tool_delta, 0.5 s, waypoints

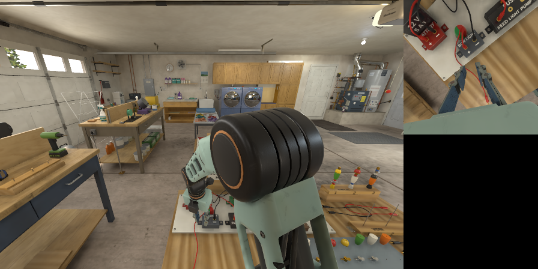R -1 564 466, 9 98 19, 91 0 -41, 30. Base. Camera 681, 0 34 94, 100 0 0

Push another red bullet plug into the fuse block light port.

R457505494500455499500 B500500500
